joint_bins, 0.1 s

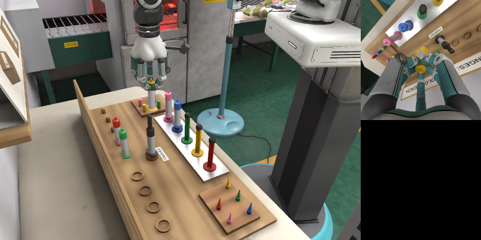R joints -16 35 102 0 42 -7, 582 149 221, 1 0 -100, 92 39 1, 17, tips 0 -16 145, 15 -5 145, 9 13 145, -10 13 145, -16 -5 145. Torso joints 789. Base. Camera 554 879 588, -7 -82 -56, -100 8 1

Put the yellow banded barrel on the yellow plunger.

121 122 136 128 126 135 3 128 128 128 128 128 128 128 128 128 128 128 128 128 128 128 128 128 128 128
